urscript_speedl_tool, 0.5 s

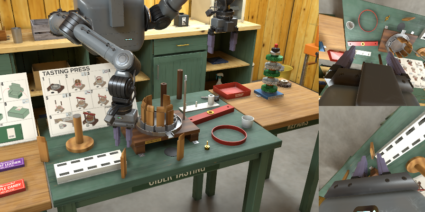R -121 591 964, -1 100 0, -99 -1 17, 30. L 256 343 1286, 0 100 0, -92 0 -40, 94. Base. Camera 1518, 0 42 91, 100 -1 0

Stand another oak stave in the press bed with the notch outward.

speedl(in_tool([0.002, -0.001, 0.067, 0.00, 0.00, 0.00]), a=5) # right
rq_move(174) # right
speedl(in_tool([0.000, 0.000, 0.000, 0.00, 0.00, 0.00]), a=5) # left
rq_move(0) # left
set_base([0.000, 0.000, 0.000])
